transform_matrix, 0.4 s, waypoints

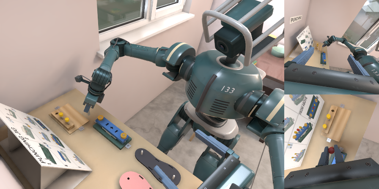R 452 -384 142, 24 -28 -93, -75 -66 0, 18. L 497 122 444, -13 -98 -18, -96 8 27, 110. Base. Camera 722 197 782, -56 -51 -66, -73 68 9
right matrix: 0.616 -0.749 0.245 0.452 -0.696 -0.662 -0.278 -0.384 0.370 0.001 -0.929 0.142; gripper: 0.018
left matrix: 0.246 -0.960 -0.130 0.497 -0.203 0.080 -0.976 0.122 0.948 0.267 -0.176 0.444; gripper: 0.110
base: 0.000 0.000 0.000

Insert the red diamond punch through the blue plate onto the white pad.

right matrix: 0.242 -0.967 0.085 0.397 -0.897 -0.256 -0.360 -0.288 0.370 0.011 -0.929 0.133; gripper: 0.000
left matrix: 0.247 -0.960 -0.130 0.497 -0.203 0.080 -0.976 0.123 0.947 0.268 -0.175 0.444
